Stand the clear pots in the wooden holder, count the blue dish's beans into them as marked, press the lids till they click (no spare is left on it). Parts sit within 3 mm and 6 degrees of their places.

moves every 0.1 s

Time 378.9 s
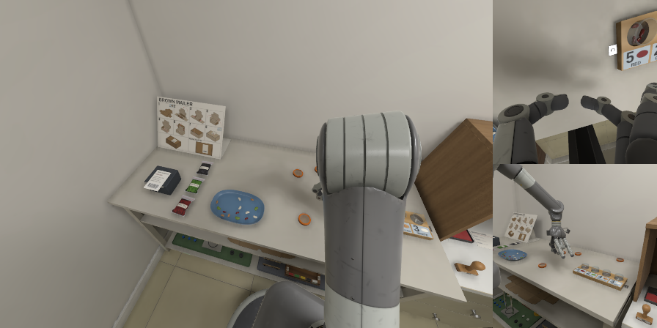C547 R585665347507599488583488445019t500477658i530623659m500520660r470623659e537539289

R447500500498504502500
R447500501498504502500
R447501500498503502500i500503497
R448500499499503502500
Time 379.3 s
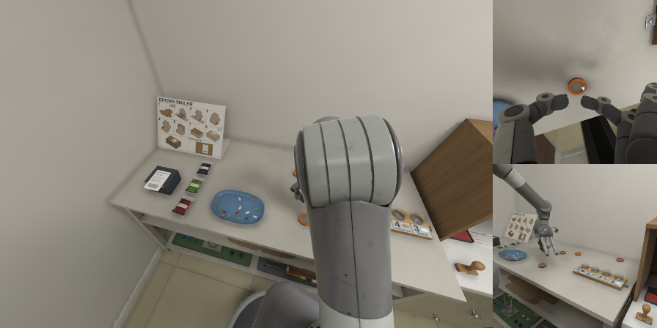C547 R562665347504599485580488441019t500477658i530623659m500520660r470623659e528538285

R448500500499503502500
R448500500499503502500
R448500500499504501500
R448500500499504501500
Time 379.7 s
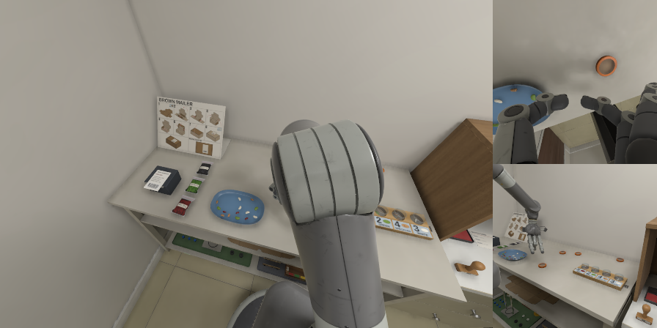C547 R538665347502599484576489437019t500477658i530622659m500520660r470623659e521537281

R447500500498503502500
R447500500498503502500
R448500500499503502500e480506496
R448501500499503502500
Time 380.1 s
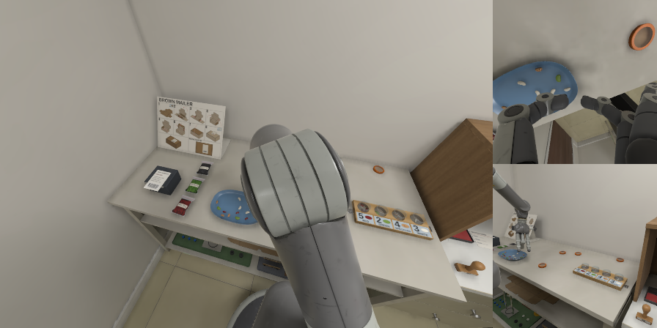C547 R515665347499598482574489433019t500477658i530622659m500520660r470623659e513540279

R448502500499504502500
R451508500499504502500
R454518500499503502500
R464529500500502501500
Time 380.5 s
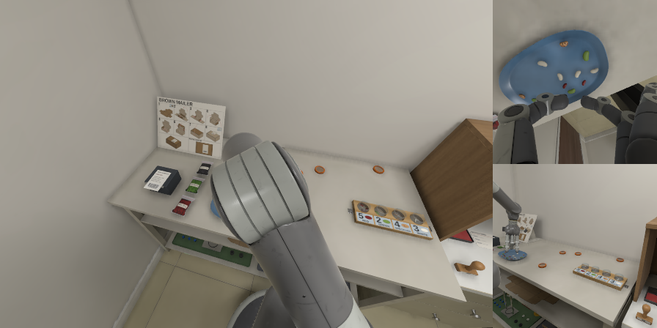C547 R493671347496598480570489430019t500477658i530622659m500520660r470623659e504545280

R479538500500502501500
R492537500
R499529501
R501517500
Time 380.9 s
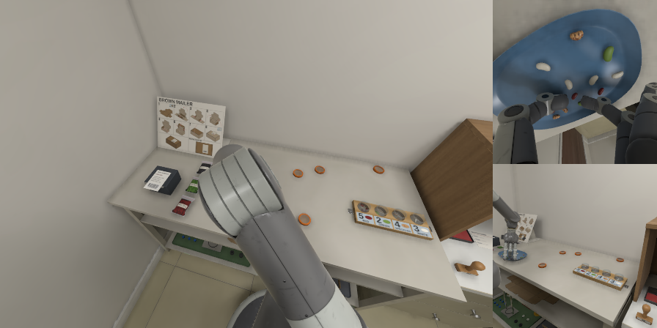C547 R490685347495598480569489429019t500477658i530622659m500520660r470623659e498553285

R501507499
hold
hold
R501501500t500505501i500502498m500495500r500502498
R502502500
